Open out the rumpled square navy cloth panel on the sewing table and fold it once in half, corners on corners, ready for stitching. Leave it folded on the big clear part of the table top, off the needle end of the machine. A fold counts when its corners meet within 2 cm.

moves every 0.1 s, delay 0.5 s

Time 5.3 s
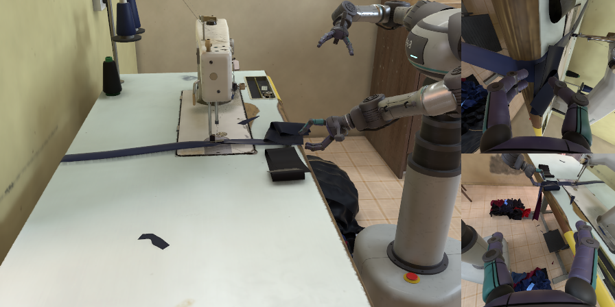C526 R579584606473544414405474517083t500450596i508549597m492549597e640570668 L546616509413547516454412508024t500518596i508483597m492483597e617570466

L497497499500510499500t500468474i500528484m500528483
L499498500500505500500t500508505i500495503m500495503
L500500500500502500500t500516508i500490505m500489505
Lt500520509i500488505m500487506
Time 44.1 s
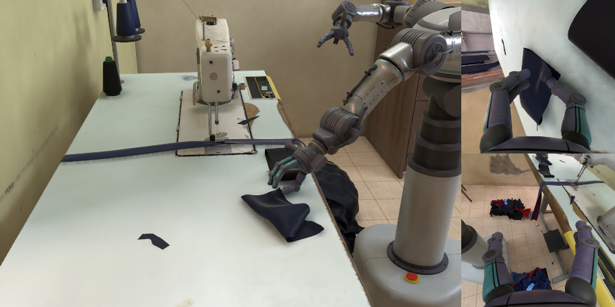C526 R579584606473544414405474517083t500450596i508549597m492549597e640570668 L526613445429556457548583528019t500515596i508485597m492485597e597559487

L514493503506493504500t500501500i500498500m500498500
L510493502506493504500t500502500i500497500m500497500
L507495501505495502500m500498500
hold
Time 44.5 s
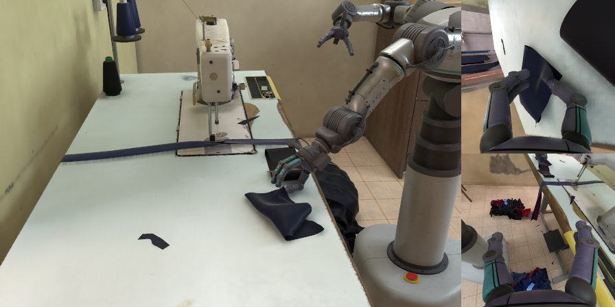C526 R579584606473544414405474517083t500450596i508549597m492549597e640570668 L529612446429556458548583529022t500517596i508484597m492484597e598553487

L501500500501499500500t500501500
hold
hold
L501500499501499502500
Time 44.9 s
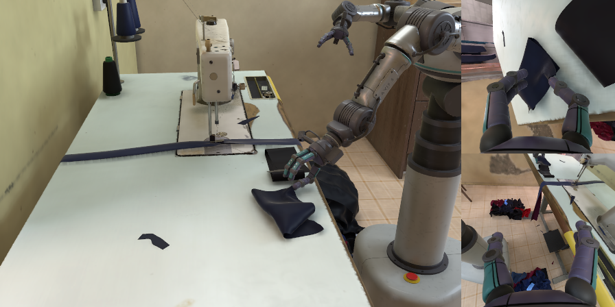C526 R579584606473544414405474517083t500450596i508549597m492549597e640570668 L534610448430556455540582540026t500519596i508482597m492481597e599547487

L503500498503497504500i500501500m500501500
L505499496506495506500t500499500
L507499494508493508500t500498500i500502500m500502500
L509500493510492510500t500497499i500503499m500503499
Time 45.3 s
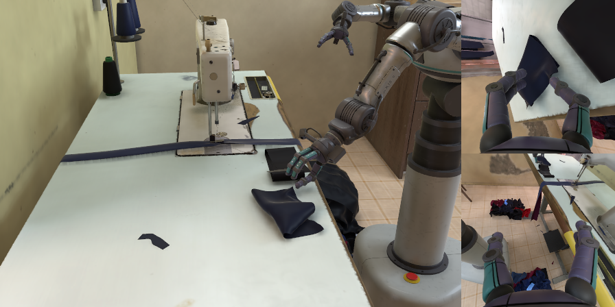C526 R579584606473544414405474517083t500450596i508549597m492549597e640570668 L535610448431556455539582542028t500520596i508481597m492480597e599547487

L510501493510492511500t500499500i500502500m500502500
L509501492510492511500t500498500i500502500m500502500
L509501492511491511500t500498500i500502500m500502500
L508501492511491511500t500499500i500501500m500501500
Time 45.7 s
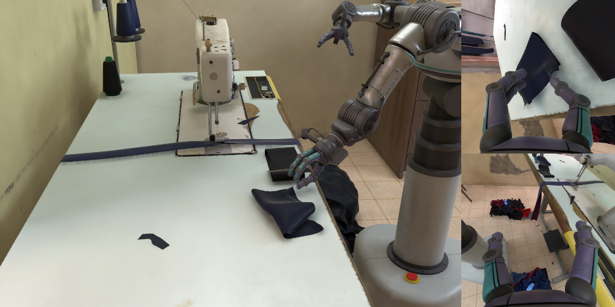C526 R579584606473544414405474517083t500450596i508549597m492549597e640570668 L536610447429554455531581549028t500520596i508481597m492481597e601546484

L507501492511492511500t500498499i500502499m500503499
L506502492511493511500t500499500i500501500m500501500
L506502492511493511500
L505503492511492511500t500499500i500501500m500501500
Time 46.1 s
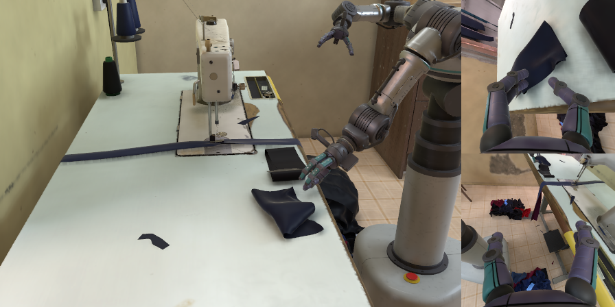C526 R579584606473544414405474517083t500450596i508549597m492549597e640570668 L540610443426549453511576564023t500518596i508484597m492483597e607548476

L504503492512493511500t500498500i500502500m500502500
L504503492512493511500t500500501i500501500m500501500
L504503492511493511500t500498500i500502500m500502500
L503504492511493511500t500500501i500500501m500500501
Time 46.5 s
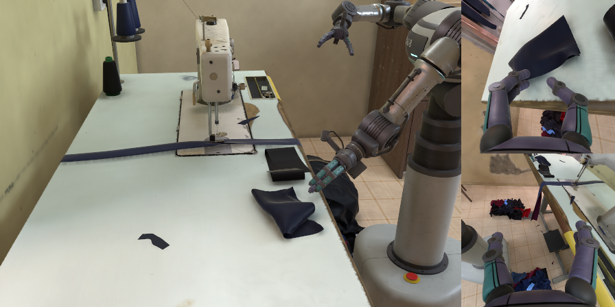C526 R579584606473544414405474517083t500450596i508549597m492549597e640570668 L543611440424544452490565575020t500516595i508485596m492485596e613551470

L502504491512493511500m500499500
L501505492512494510500i500499500m500499500
L500505492510495509500
L499504494507496507500
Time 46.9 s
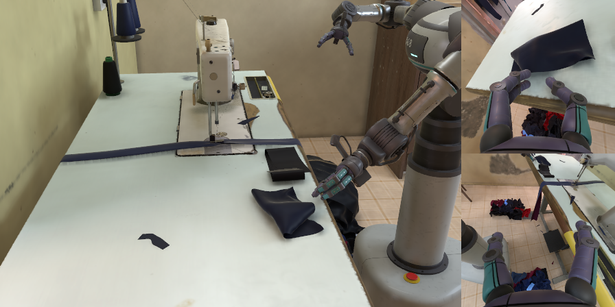C526 R579584606473544414405474517083t500450596i508549597m492549597e640570668 L545612437422540451472548583018t500515596i508486596m492486597e617556466

L499502497505497504500
L500501499503499502500
hold
L500500500
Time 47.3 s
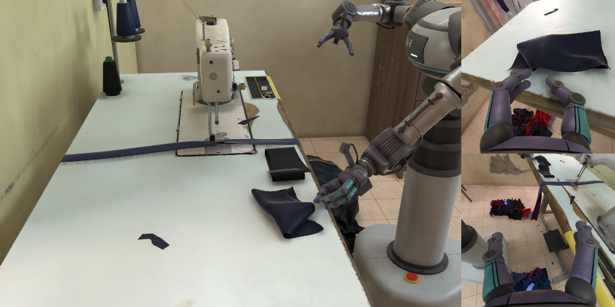C526 R579584606473544414405474517083t500450596i508549597m492549597e640570668 L546614433421536450457528586018t500515596i508486597m492486597e619561464

hold
hold
hold
L499499499
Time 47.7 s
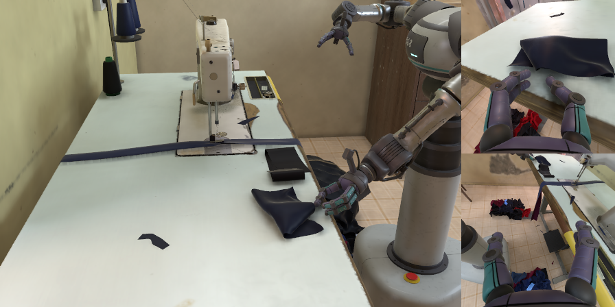C526 R579584606473544414405474517083t500450596i508549597m492549597e640570668 L545615432421534449453519586018t500515597i508486597m492486597e619563464

L497500497
L494500494
L492500492
L491500492
L492501492
L493500494
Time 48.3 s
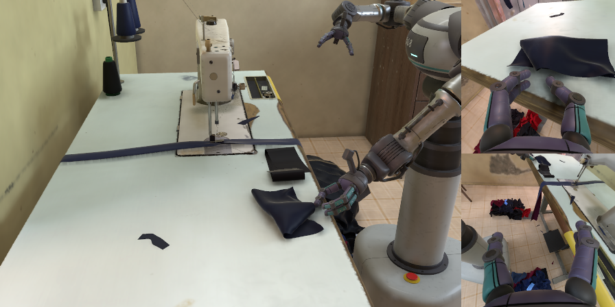C526 R579584606473544414405474517083t500450596i508549597m492549597e640570668 L545615431421534449453519586018t500515597i508486597m492486597e618563465

L496500496t500497499i500501500m500502500
L498499498i500503500m500503500
L499498500t500496499i500502500
L500498500t500499500i500501500m500501500
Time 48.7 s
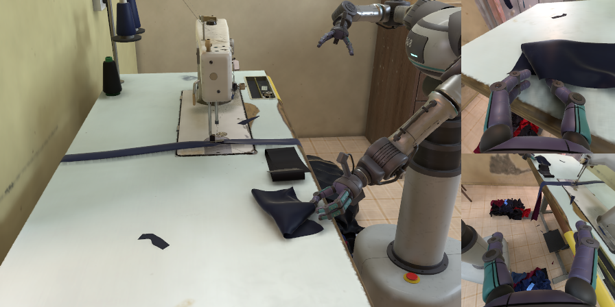C526 R579584606473544414405474517083t500450596i508549597m492549597e640570668 L541615428421534449453519586018t500515597i508486597m492486597e615566467

Li500501500m500501500
Lt500498499i500502499m500502499
Lt500499500i500501500m500501500
Lt500496500i500504500m500505500
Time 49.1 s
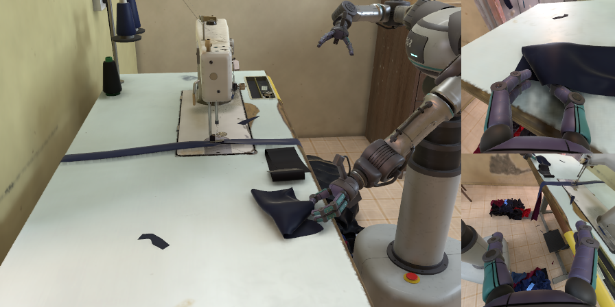C526 R579584606473544414405474517083t500450596i508549597m492549597e640570668 L540615427421534449453519586013t500512596i508488597m492488597e614567468

hold
Lt500496500i500504500m500505500
Lt500496500i500505500m500505500
Lt500496500m500505500
Lt500496500i500505500m500505500
Lt500496500i500505500m500505500
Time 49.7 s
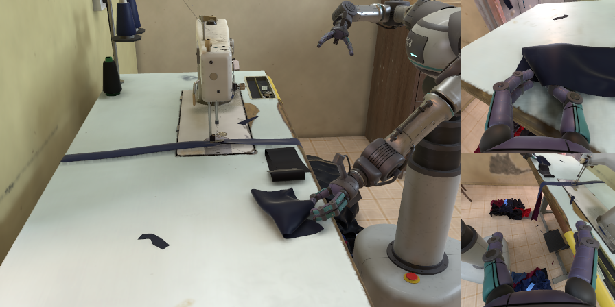C526 R579584606473544414405474517083t500450596i508549597m492549597e640570668 L540615426421534449453520586007t500509596i508491597m492492597e614567467

Lt500495500i500505500m500506500
Li500506500
Lt500494499i500507499
Lt500494497i500505498m500506497
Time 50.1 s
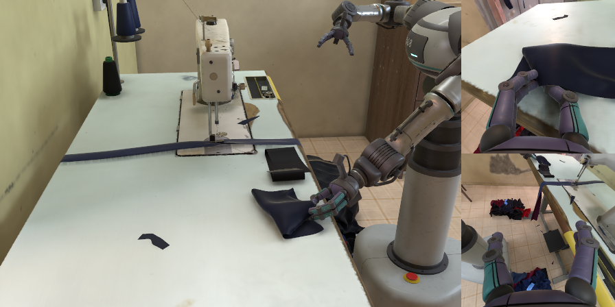C526 R579584606473544414405474517083t500450596i508549597m492549597e640570668 L540615426421534449453519586000t500505596i508495597m492497597e614567467

Lt500493497i500506497m500507497
hold
hold
L499498500498501498500
L499496501496502496500
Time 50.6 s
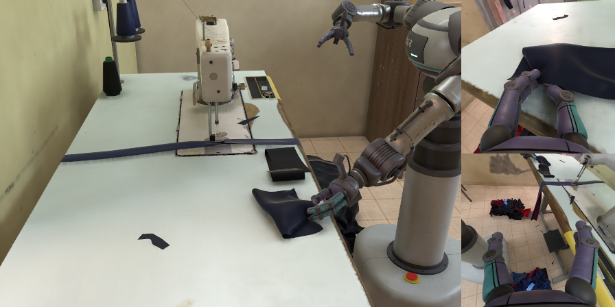C526 R579584606473544414405474517083t500450596i508549597m492549597e640570668 L540615426421534449453520586000t500504597i508497598m492498598e614567467

L498493501494503494500
L496492502492504491500
L495491503489506488500
L496489502488506488500
L496490502488506488500
L496491502488506488500
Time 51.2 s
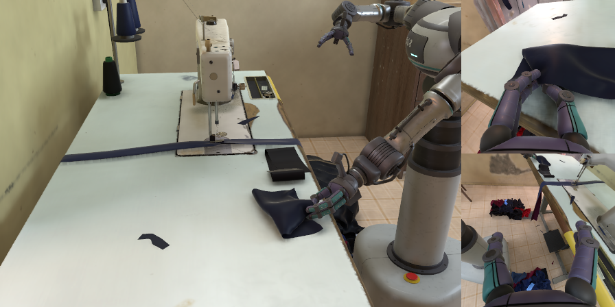C526 R579584606473544414405474517083t500450596i508549597m492549597e640570668 L540614427421536450456525586000t500504597i508497598m492498598e614565468

L496492501488506489500
L497493500487507490500
L498494500487507490500
L499496500487506491500
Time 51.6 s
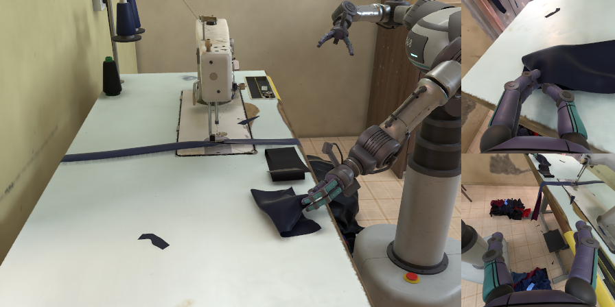C526 R579584606473544414405474517083t500450596i508549597m492549597e640570668 L538610427424541450469545584000t500504597i508497598m492498598e610559471

L498496501486507491500
L498496501486507491500
L498496500487506491500
L498496500487507491500
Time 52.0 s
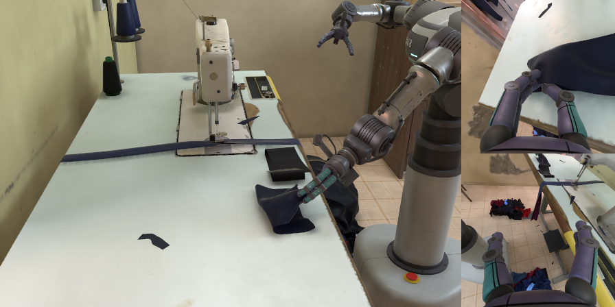C526 R579584606473544414405474517083t500450596i508549597m492549597e640570668 L536606428426544449486564576000t500504597i508497598m492498598e607556474

L498497500487507491500
L498497500488506492500
L499497500491504494500
L500498500494502496500
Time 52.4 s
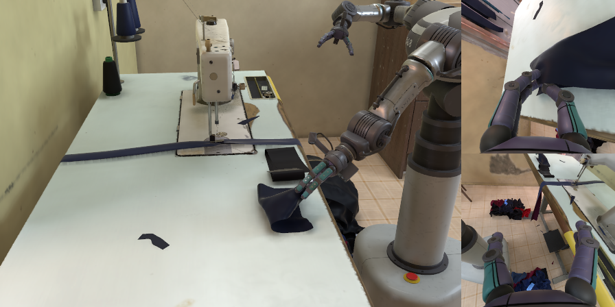C526 R579584606473544414405474517083t500450596i508549597m492549597e640570668 L535605428427544448503578562000t500504597i508498598m492498598e604555477

hold
hold
hold
L500500500498500499500
